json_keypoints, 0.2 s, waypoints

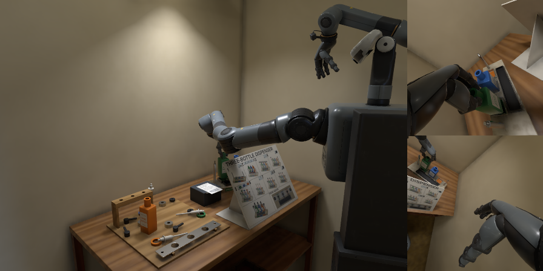R 388 117 640, -7 -39 -92, 89 39 -23, 96, tips 17 -13 122, 29 106 123, 6 107 125, -18 107 121. L 519 608 192, 2 -2 -100, -83 55 -2, 16, tips 17 -32 123, 25 -64 124, 6 -66 124, -14 -43 56. Base. Camera -967 267 653, 93 29 -23, 29 -96 -1
{"right": {"points": [395.5, 164.1, 750.5, 335.8, 94.3, 653.9, 439.2, 139.6, 627.0], "thumb": [16.8, -12.8, 121.9], "index": [29.1, 106.0, 123.5], "middle": [5.6, 107.0, 124.6], "ring": [-18.0, 106.8, 121.1]}, "left": {"points": [516.5, 610.4, 311.7, 503.8, 618.5, 191.3, 533.8, 598.5, 192.2], "thumb": [17.0, -32.4, 122.6], "index": [25.1, -63.9, 124.0], "middle": [5.6, -65.9, 124.1], "ring": [-13.6, -43.2, 56.1]}, "base": [0.0, 0.0, 0.000]}

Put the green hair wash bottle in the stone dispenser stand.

{"right": {"points": [394.8, 163.8, 750.6, 335.3, 94.0, 654.0, 438.6, 139.3, 627.2], "thumb": [16.8, -12.7, 121.9], "index": [29.1, 105.9, 123.5]}, "left": {"points": [515.9, 610.1, 312.6, 509.5, 614.1, 192.4, 527.0, 602.4, 192.9], "thumb": [20.0, -60.4, 110.6], "index": [24.1, -48.7, 118.6], "middle": [5.6, -48.1, 115.4], "ring": [-13.4, -42.6, 56.4]}}
